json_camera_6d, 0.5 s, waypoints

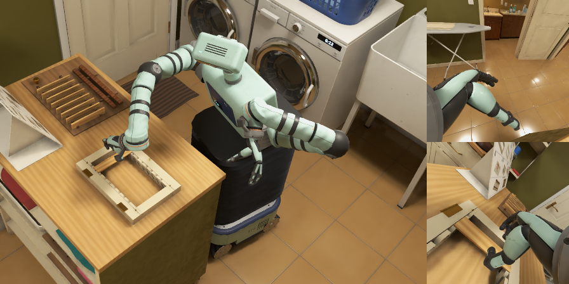R -372 46 1856, -22 64 73, -70 -63 35, 29, tips 13 11 90, 13 68 91, 5 37 62. L 86 95 1616, -66 73 19, -70 -68 19, 81, tips 13 10 103, 18 -89 104, 3 -89 105. Base. Camera 1505, 10 -67 -74
{"right": {"position": [-0.372, 0.046, 1.856], "rotation": [-0.684, 0.437, -0.583, -0.697, -0.629, 0.346], "gripper": 0.029, "thumb": [0.013, 0.011, 0.090], "index": [0.013, 0.068, 0.091], "middle": [0.005, 0.037, 0.062]}, "left": {"position": [0.086, 0.095, 1.616], "rotation": [-0.267, 0.012, -0.964, -0.704, -0.685, 0.187], "gripper": 0.081, "thumb": [0.013, 0.010, 0.103], "index": [0.018, -0.089, 0.104], "middle": [0.003, -0.089, 0.105]}, "base": [0.000, 0.000, 0.000]}

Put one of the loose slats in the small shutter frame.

{"right": {"position": [-0.372, 0.044, 1.855], "rotation": [-0.684, 0.438, -0.583, -0.697, -0.629, 0.345], "gripper": 0.028, "thumb": [0.013, 0.012, 0.090], "index": [0.013, 0.068, 0.091], "middle": [0.005, 0.037, 0.062]}, "left": {"position": [0.086, 0.095, 1.616], "rotation": [-0.267, 0.012, -0.964, -0.704, -0.685, 0.186], "gripper": 0.081, "thumb": [0.013, 0.010, 0.103], "index": [0.018, -0.089, 0.104], "middle": [0.003, -0.089, 0.105]}, "base": [0.000, 0.000, 0.000]}
